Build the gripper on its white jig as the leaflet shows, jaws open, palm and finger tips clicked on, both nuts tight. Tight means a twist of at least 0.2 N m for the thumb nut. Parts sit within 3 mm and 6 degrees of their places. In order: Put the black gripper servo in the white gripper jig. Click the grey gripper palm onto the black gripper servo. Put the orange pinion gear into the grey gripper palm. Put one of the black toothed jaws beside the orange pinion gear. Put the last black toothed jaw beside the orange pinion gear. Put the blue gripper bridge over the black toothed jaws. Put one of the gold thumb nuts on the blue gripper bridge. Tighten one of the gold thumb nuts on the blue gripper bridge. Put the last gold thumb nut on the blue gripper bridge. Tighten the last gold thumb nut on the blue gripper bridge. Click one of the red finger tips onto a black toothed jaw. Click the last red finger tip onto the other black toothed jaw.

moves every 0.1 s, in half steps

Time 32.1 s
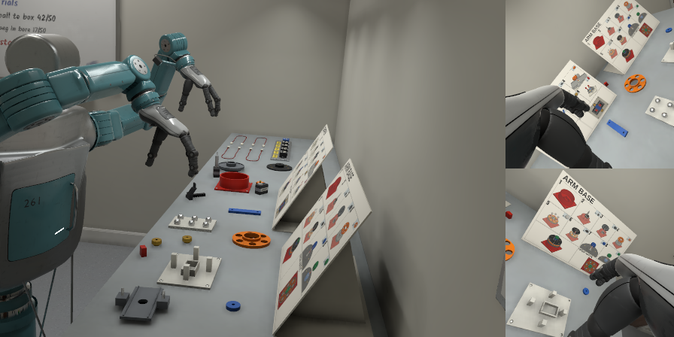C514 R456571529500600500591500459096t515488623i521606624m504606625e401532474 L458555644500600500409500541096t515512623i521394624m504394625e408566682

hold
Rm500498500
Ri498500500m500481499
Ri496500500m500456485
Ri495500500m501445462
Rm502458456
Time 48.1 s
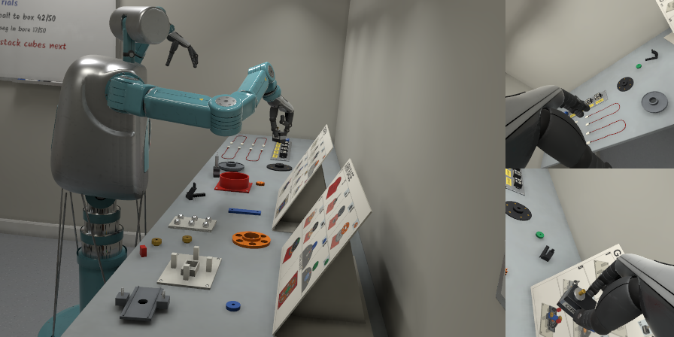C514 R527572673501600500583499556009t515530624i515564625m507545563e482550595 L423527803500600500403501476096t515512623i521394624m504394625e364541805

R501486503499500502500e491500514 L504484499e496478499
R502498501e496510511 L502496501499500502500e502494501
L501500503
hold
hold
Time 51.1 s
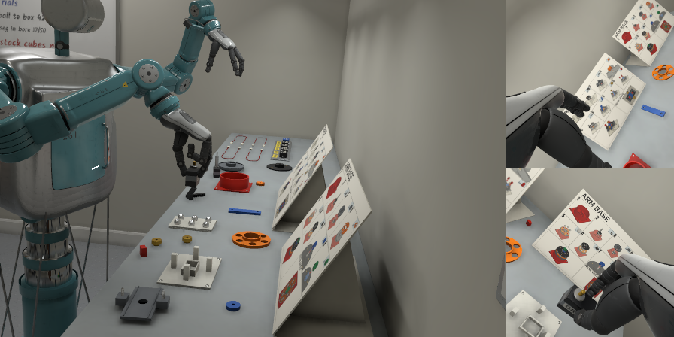C514 R469571520500600500599500489009t514530624i515564625m507545563e385550491 L474525686500600500410500544096t515512623i521394624m504394625e429538725

R500568500502502501500
R500604500504502499500
R502624501506502500500
R500632500504502499500t503517494
R500624500504502499500
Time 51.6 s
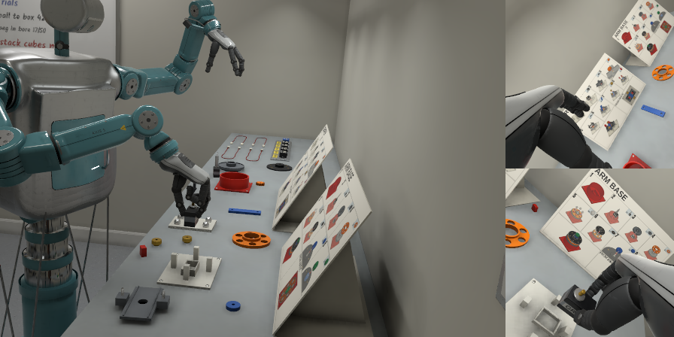C514 R470598520500600503599501488009t515530624i515564625m507545563e380564492 L474525686500600500410500544096t515512623i521394624m504394625e429538725

R500602500503502499500e482540508
R500578500
R500558500
R499540502
R500520500
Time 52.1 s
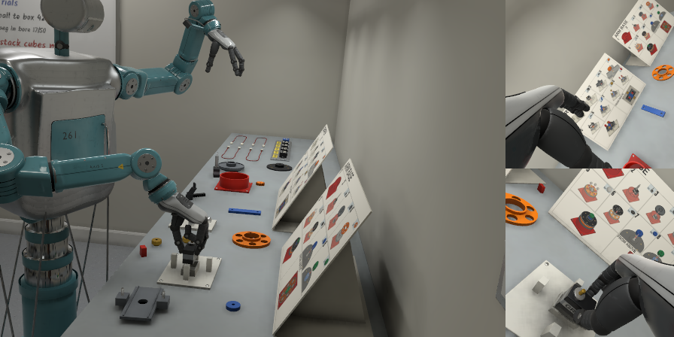C514 R470618520500600504599500487009t515530624i515564625m507545563e377572494 L474525686500600500410500544096t515512623i521394624m504394625e429538725

R500506500
hold
hold
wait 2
R500500500498498499500
R500502500494496498500
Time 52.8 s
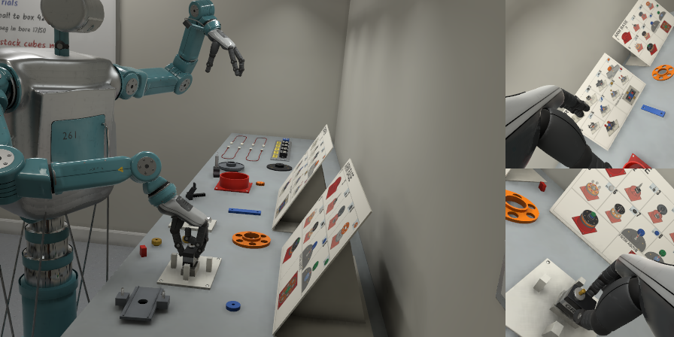C514 R470619520501600503599500488009t515530624i515564625m507545563e377573494 L474525686500600500410500544096t515512623i521394624m504394625e429538725

R501504498494496498500
R501506498
R501506496
R503504499
R503504499
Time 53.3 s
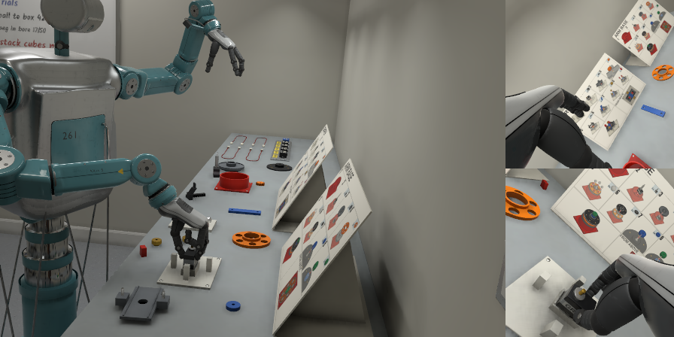C514 R470620519501600501599499489009t516530624i515564625m507545563e377573494 L474525686500600500410500544096t515512623i521394624m504394625e429538725

R501508498
R500508500
R500508500
R500508500
R500508500
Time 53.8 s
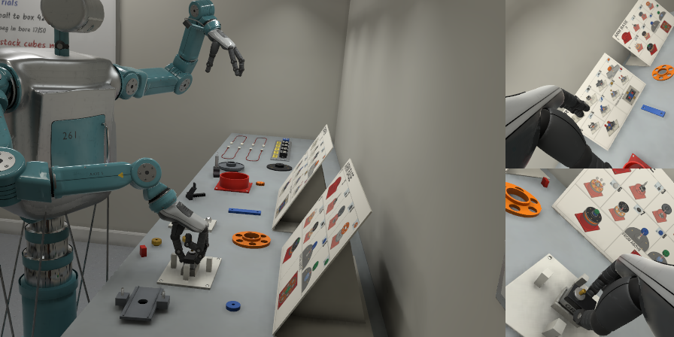C514 R470622519501600501599499489009t516530624i515564625m507545563e377574495 L474525686500600500410500544096t515512623i521394624m504394625e429538725

R500508500
R500510500t501516495
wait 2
R500504500t500513497i502486496
Rt500504499i501495499
Rt500499500i500501500
Rt500499500
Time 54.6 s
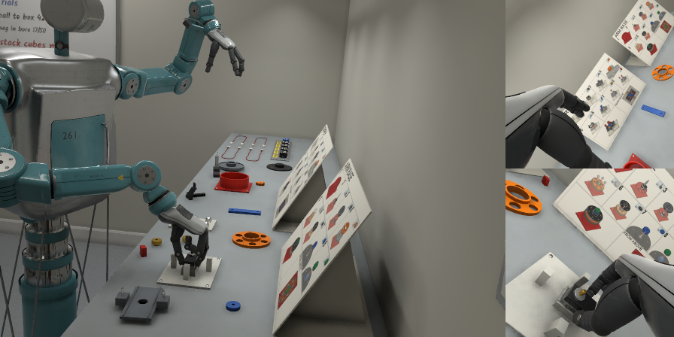C514 R470624519501600501599499489012t515528624i515566625m507545563e377575495 L474525686500600500410500544096t515512623i521394624m504394625e429538725

Rt500499500i500502500
Rt500498500i500502500
Rt500495500i500505500m500500502
Rt500495500m500499506
hold
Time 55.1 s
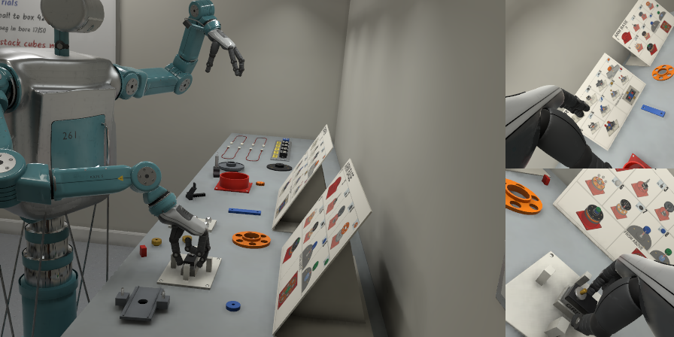C514 R470624519501600501599499489019t515524624i515571625m507544567e377575495 L474525686500600500410500544096t515512623i521394624m504394625e429538725

Rm500500506
R500494500m500500506
R500468500m500500502
R497436497501500498500m500500502
R483410489499504491500m500500502
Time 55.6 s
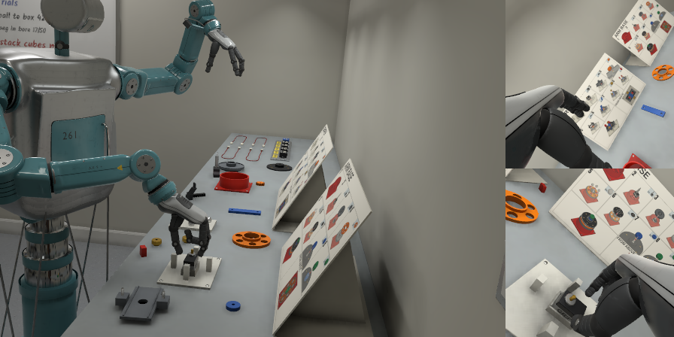C514 R470615519503600501599497489020t515523624i515572625m507544572e377573494 L474525686500600500410500544096t515512623i521394624m504394625e429538725

R463404478496510482500e455470458
R436424460493516472500
R416450449493520466500
R418470451493518468500
R433480463492514474500
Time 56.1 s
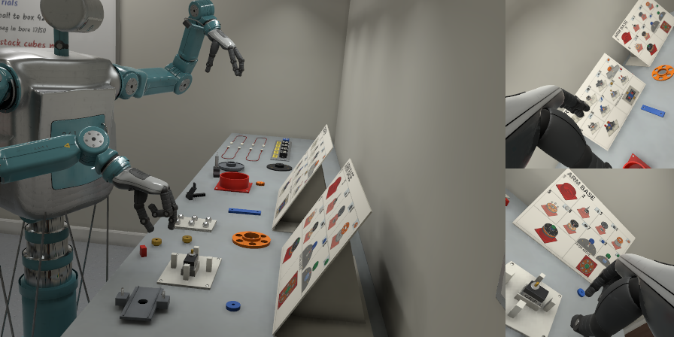C514 R453599508529595493592470476020t515523624i515572625m507544574e354569483 L474525686500600500410500544096t515512623i521394624m504394625e429538725

R461492479495508485500
hold
hold
hold
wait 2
Rt500498501i500503500m499500501
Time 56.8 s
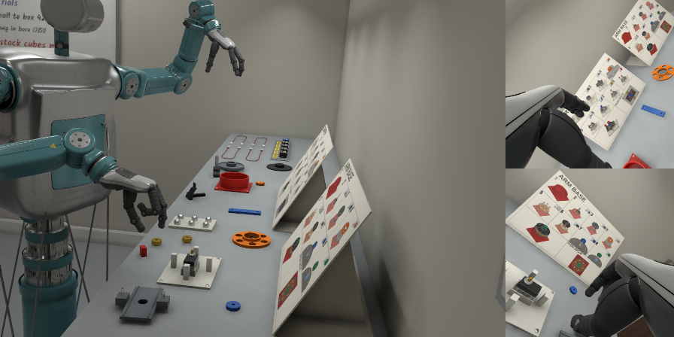C514 R450598506533594490590466474020t515523624i515572625m507544574e348568481 L474525686500600500410500544096t515512623i521394624m504394625e429538725

Rt500485502i500518499m499503510
Rt499465498i502539493m497527535
Rt500452487i502544487m497565538
Rt499457482i506537485m499579522
Rt498474484i505523487m500558501
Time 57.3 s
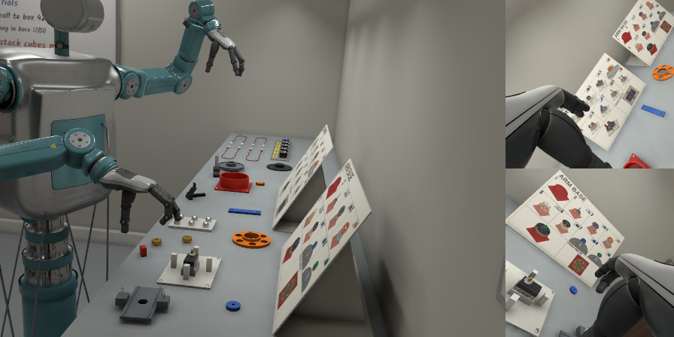C514 R450598506532594490590466474096t515476616i518618615m503600617e348568481 L474525686500600500410500544096t515512623i521394624m504394625e429538725

Rt501488490m501527494
Rm500511495
hold
R501504485501498504500t500507506i500494505m500495505
R502510458504490512500t500512510i500488510m500488510
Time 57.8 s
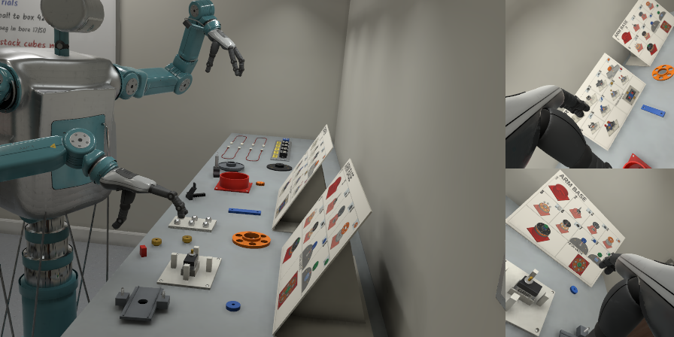C514 R450599505531595491591467475096t515465608i521628608m504629610e347568481 L474525686500600500410500544096t515512623i521394624m504394625e429538725

R503516427506482519500t500512509i500488510m500487510
R502524401505476527500t500509506i500495504m500494504
R503532397505474527500i500497502
R505544410504478525500t500497498i500497501m500498500
R503552437502484518500t500493495i500497502m500498501
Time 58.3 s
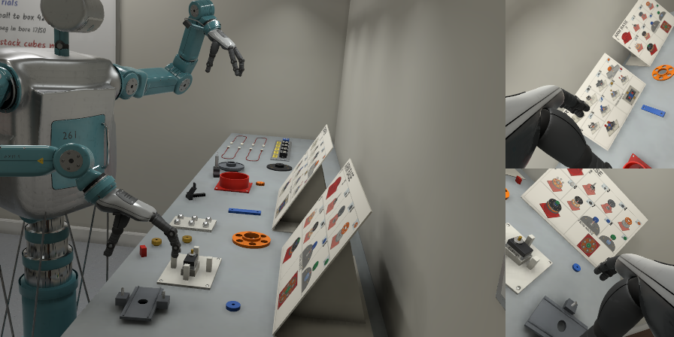C514 R450607482511599499599489492096t515478618i521617617m504617619e348560478 L474525686500600500410500544096t515512623i521394624m504394625e429538725

R501554467500490511500t500498499
R499542485t500502501i500499501
Rt500503502
R500504500500500500500t500502501
Rt500503502i500498501m500499501
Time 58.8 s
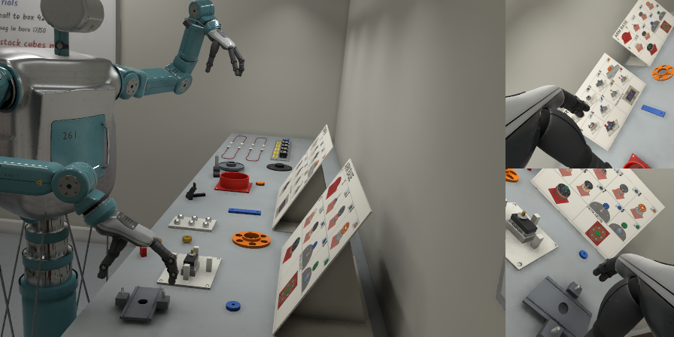C514 R449615477506600500600494497096t515477617i521615619m504616620e351562480 L474525686500600500410500544096t515512623i521394624m504394625e429538725

Rt500508503i500494502m500496501
R506510506t500502501i500501500m500500501
R515528516i500502499m500501500
R517546519t500497499
R509552512499498502500
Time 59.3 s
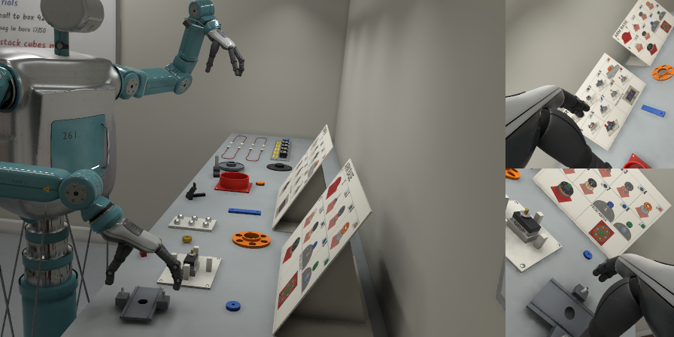C514 R452620480506600500600495497096t515480618i521614619m504615620e354565481 L474525686500600500410500544096t515512623i521394624m504394625e429538725

R501546503e509512505
R500536500
R500524500
hold
hold
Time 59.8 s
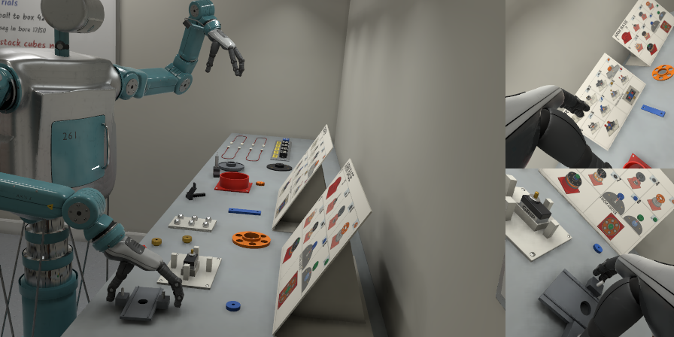C514 R452629481505600500600495498096t515479618i521615619m504615620e355568482 L474525686500600500410500544096t515512623i521394624m504394625e429538725

hold
Rt500507503i500495503m500494503
Rt500512506i500490506m500488505
Rt500512506i500489506m500488505
Rt500507503i500491504m500491502
Rt500503500i500496501m500502499
